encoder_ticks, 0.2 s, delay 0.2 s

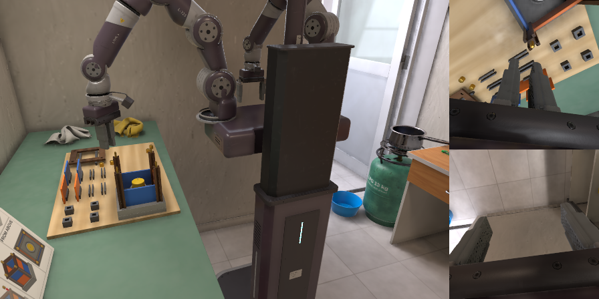R joints -24 6 23 115 0 37 24, 344 -62 213, 0 0 -100, 0 100 0, 94. L joints 88 13 22 109 0 37 -41, 70 530 194, 0 -1 -100, -73 69 -1, 17. Torso joints 769. Base. Camera -858 496 563, 86 -31 -41, -34 -94 1
1776,2112,2305,3359,2049,2464,2319,94,3052,2194,2303,3284,2046,2465,1577,17,769,0,0,2048

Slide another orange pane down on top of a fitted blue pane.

1777,2112,2305,3359,2048,2465,2319,94,3022,2337,2273,3124,2049,2507,1409,17,769,0,0,2048
